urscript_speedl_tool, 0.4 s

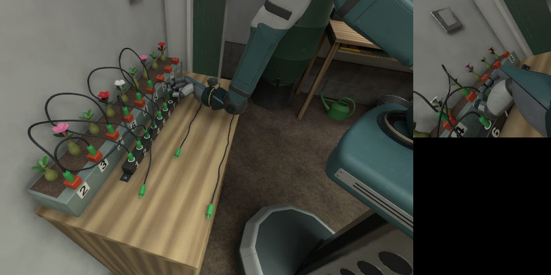R -114 400 591, -97 15 -18, -18 -1 98, 0, tips 18 38 106, 19 51 108, 7 45 63. Base. Camera 1335, 4 72 69, 100 -6 0

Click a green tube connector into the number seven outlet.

speedl(in_tool([-0.012, 0.004, 0.014, 0.01, 0.00, 0.01]), a=5)
rq_move(253)
set_thumb([-0.005, -0.018, 0.012])
set_index([-0.004, 0.017, 0.012])
set_middle([0.000, 0.000, -0.002])
set_base([0.000, 0.000, 0.000])
